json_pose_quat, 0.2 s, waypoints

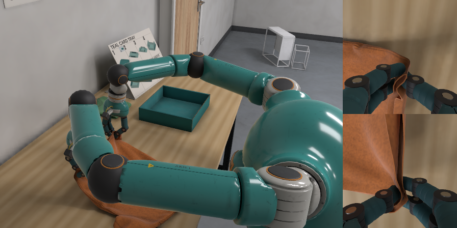R 618 -140 916, 12 -1 -99, 99 0 12, 0, tips 0 -5 145, 12 5 147, -12 2 147. L 618 87 923, 13 1 -99, 99 0 13, 0, tips 0 5 146, 12 -1 146, -12 -5 148. Base. Camera 157 741 1548, 24 -84 -48, -96 -29 3
{"right": {"position": [0.618, -0.140, 0.916], "rotation": [0.044, 0.707, 0.705, 0.040], "gripper": 0.000, "thumb": [0.000, -0.005, 0.145], "index": [0.012, 0.005, 0.147], "middle": [-0.012, 0.002, 0.147]}, "left": {"position": [0.618, 0.087, 0.923], "rotation": [0.045, 0.706, 0.705, 0.051], "gripper": 0.000, "thumb": [0.000, 0.005, 0.146], "index": [0.012, -0.001, 0.146], "middle": [-0.012, -0.005, 0.148]}, "base": [0.000, 0.000, 0.000]}

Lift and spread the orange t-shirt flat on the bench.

{"right": {"position": [0.638, -0.140, 0.893], "rotation": [0.043, 0.707, 0.705, 0.041], "thumb": [0.000, 0.026, 0.124], "index": [0.012, -0.021, 0.132], "middle": [-0.012, -0.023, 0.131]}, "left": {"position": [0.639, 0.087, 0.899], "rotation": [0.045, 0.705, 0.706, 0.047], "thumb": [0.000, -0.027, 0.123], "index": [0.012, 0.024, 0.131], "middle": [-0.012, 0.023, 0.131]}}
